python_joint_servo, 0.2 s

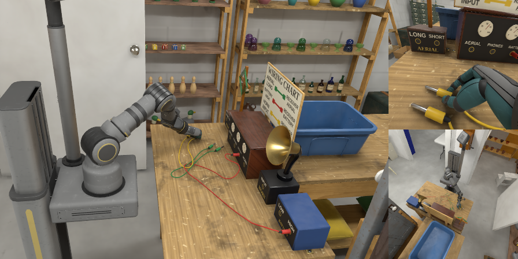R joints -27 58 33 91 65 -46 -9, 472 425 10, 23 56 -80, 92 -39 -1, 2, tips 15 28 104, 15 48 105, 5 37 56. Torso joints 521. Base. Camera 167 -993 847, 18 86 -48, 98 -17 6
arm.servo_j([-0.479, 1.008, 0.578, 1.586, 1.126, -0.794, -0.153])
arm.gripper.move(0.002)
arm.move_thumb(0.015, 0.028, 0.104)
arm.move_index(0.015, 0.048, 0.105)
arm.move_middle(0.005, 0.037, 0.056)
torso.move(0.521)
base.move(0.000, 0.000, 0.000)

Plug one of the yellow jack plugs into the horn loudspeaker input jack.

arm.servo_j([-0.472, 0.979, 0.587, 1.599, 1.155, -0.794, -0.177])
arm.gripper.move(0.000)
arm.move_thumb(0.015, 0.048, 0.095)
arm.move_index(0.018, 0.029, 0.095)
arm.move_middle(0.005, 0.037, 0.055)
